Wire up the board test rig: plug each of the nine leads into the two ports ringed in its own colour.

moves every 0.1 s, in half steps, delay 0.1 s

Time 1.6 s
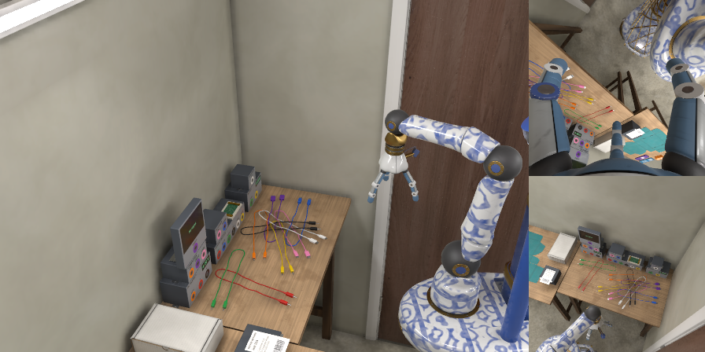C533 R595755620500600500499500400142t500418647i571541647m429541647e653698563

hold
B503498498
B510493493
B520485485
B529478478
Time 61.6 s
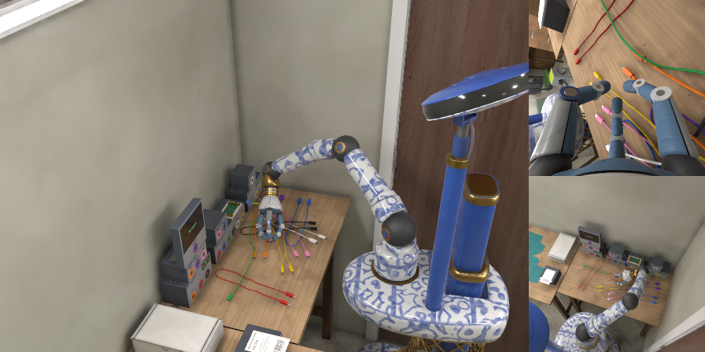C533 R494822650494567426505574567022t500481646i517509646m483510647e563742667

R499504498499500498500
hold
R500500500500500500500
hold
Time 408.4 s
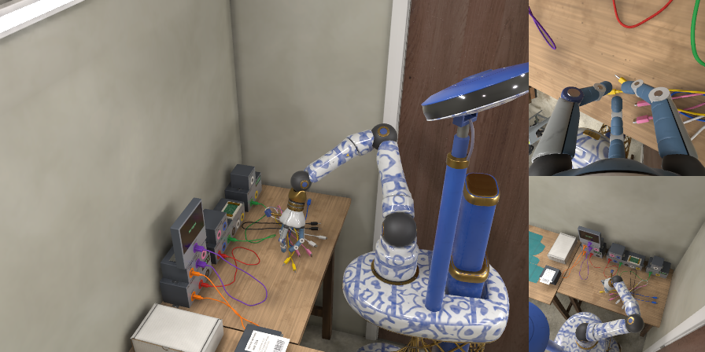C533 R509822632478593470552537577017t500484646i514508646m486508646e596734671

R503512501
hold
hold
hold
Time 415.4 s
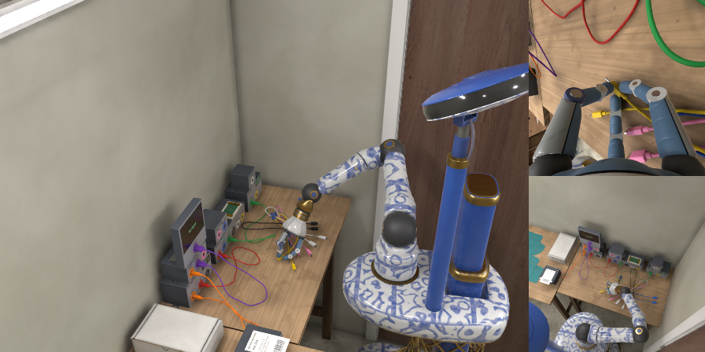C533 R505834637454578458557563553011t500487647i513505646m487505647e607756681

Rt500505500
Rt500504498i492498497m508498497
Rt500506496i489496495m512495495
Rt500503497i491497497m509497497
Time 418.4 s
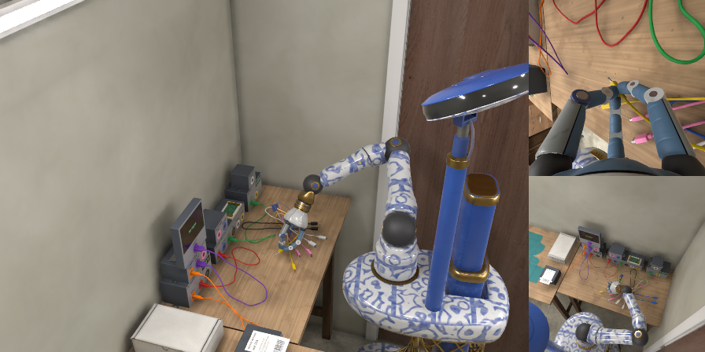C533 R506826639454578458557563553002t500496644i511503646m490503646e611753680

R500464515500508500500
R499442530500516500500
R497428543498522501500
R494414554498528501500
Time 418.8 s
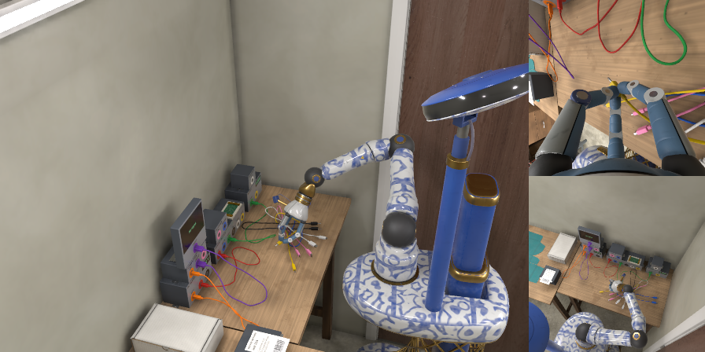C533 R506817643451578461561563548002t500496644i511503646m490503646e613748678

R493404565499534503500
R492406574499538503500
R491416583498540501500
R487432597498540501500t500503499i476493484m525494484
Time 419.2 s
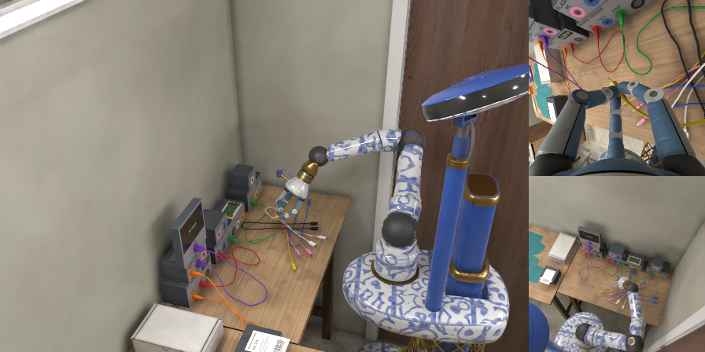C533 R504798658442577474571564531002t500496644i511503646m490503646e620739671

R485448605498542501500e497464478
R484466614499542503500e488468483
R483482617501542502500
R482500621501540502500
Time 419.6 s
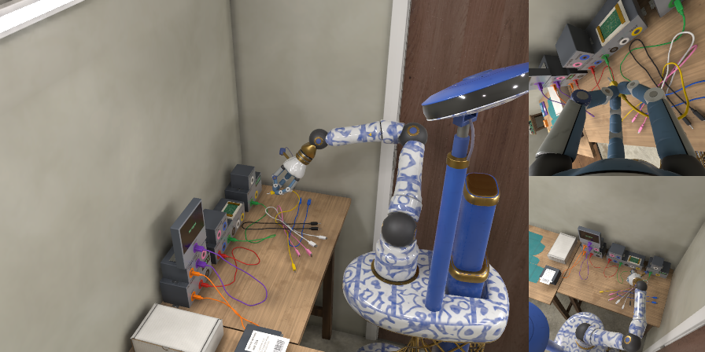C533 R501788680436576491576565508002t500495644i511503646m490503646e620732667

R481514619501538502500
R485532618501536504500
R487548611503534503500
R492570599504528505500
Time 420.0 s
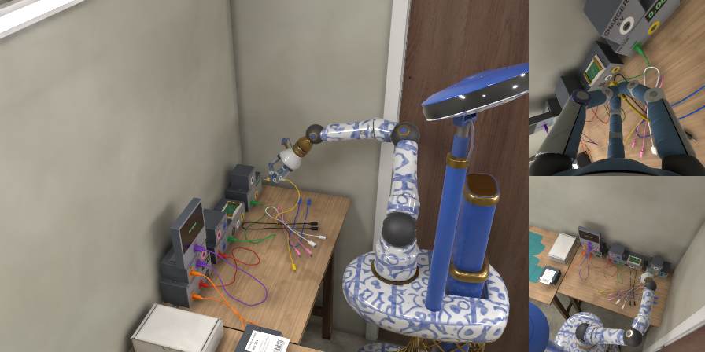C533 R498792705435575508574566488002t500495644i511503646m490503646e614732669

R495588583504522507500t500502499i475494484m525495484
R500606567505516509500
R501614550505510509500
R499608538507506508500
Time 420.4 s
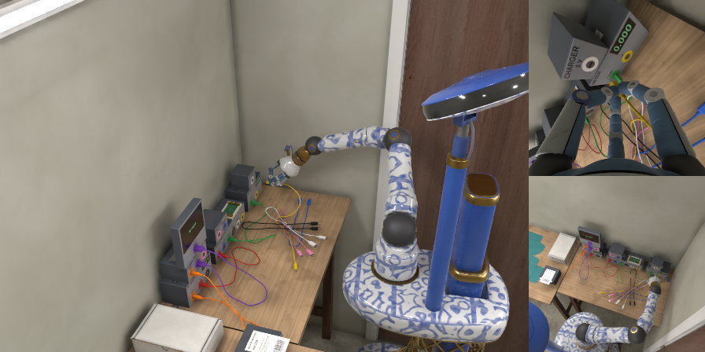C533 R498810722433572518568570479002t500495644i511504646m490503646e609740674

R493592532506504506500i475493483
R488572523
R485554517503502503500
R485534511i474494483m526495483
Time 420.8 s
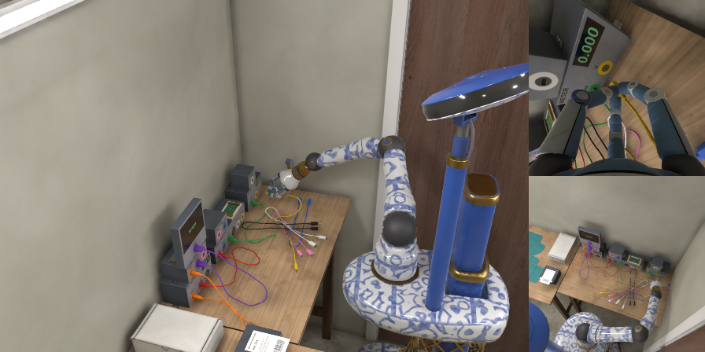C533 R496827728430568522565573480002t500495644i511503646m490503646e606751680

R485518507
R490508503
hold
hold
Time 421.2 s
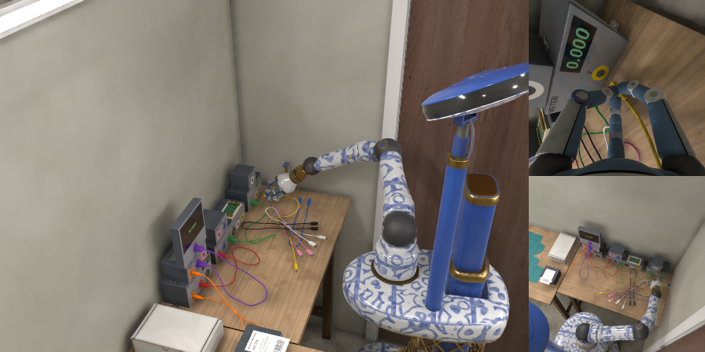C533 R494830730430567523564574480002t500495644i511504646m490503646e603755681

R500500500t500501499
hold
hold
R489496499
R480494498
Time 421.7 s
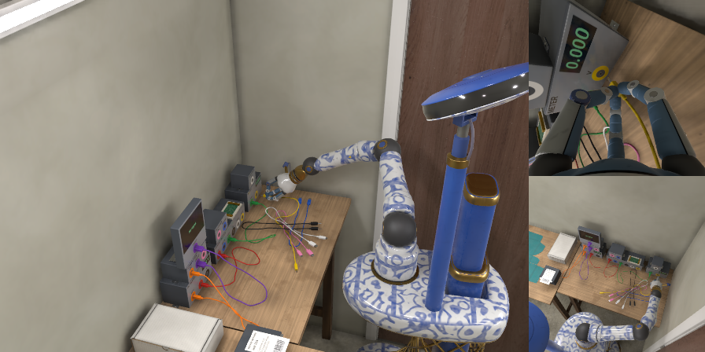C533 R494831730430567523564574480002t500495644i511504646m490503646e603755681

R482496497499500498500
R491498499
hold
hold
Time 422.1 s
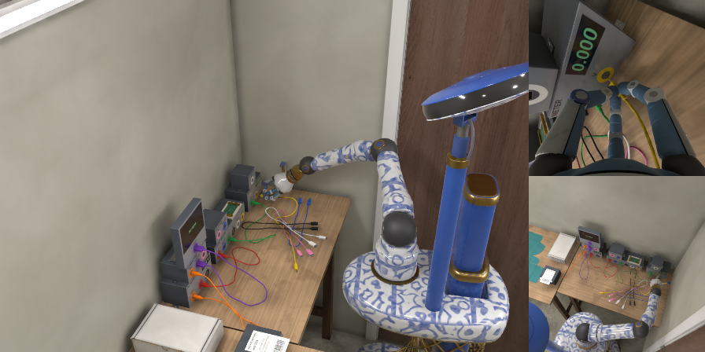C533 R491830730430568523565573480002t500495644i511504646m490503646e600754681

hold
R498498501
R494498502
R492498502
R492500501
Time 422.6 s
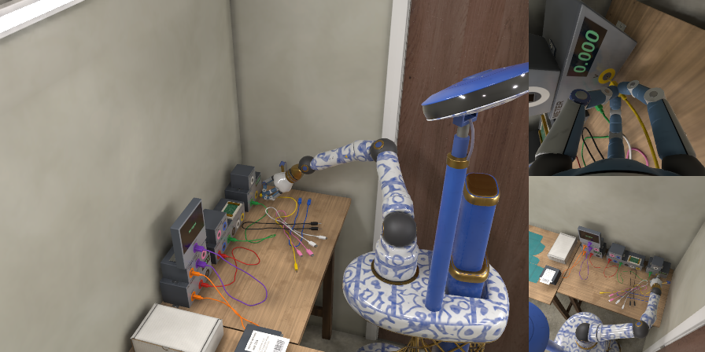C533 R490830730430568523565573480002t500495644i511504646m490503646e599755681

R492500501
R490500501
R490500503
R490500503
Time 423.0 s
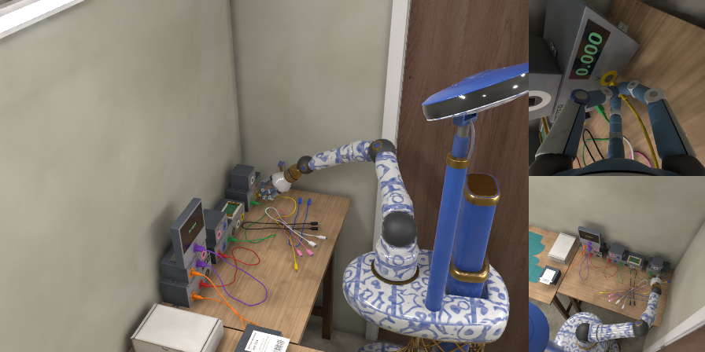C533 R488830730430568523565573480002t500495643i511504646m490503646e598755682

hold
hold
R492500502
hold
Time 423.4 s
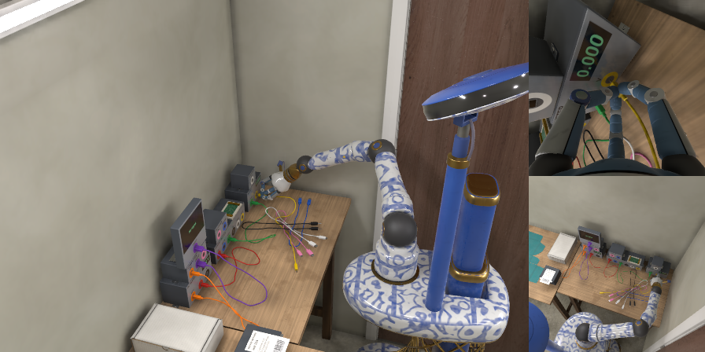C533 R488829731430568523565573480002t500496643i511504646m490504646e598756682

hold
R494500500
hold
R492500502
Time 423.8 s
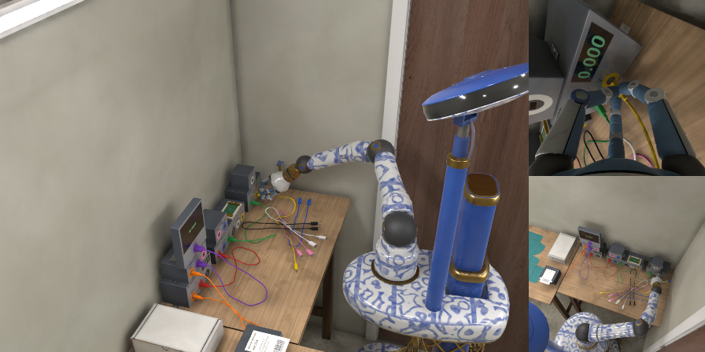C533 R487829731430568523565573480002t500496643i511504646m490504646e597756682

hold
R492502501
R492502501
hold
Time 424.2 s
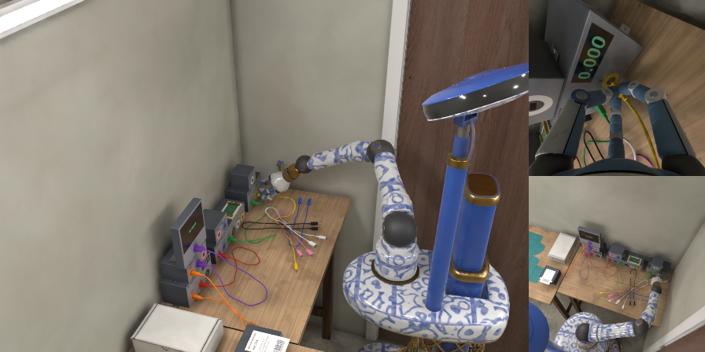C533 R487830731431568523565573480002t500496643i511504646m490504646e597756682

hold
R494500502t500508496i465486469m535488470
R498500501t500510494i468485473m533487473
Rt500503498i487495493m512496493
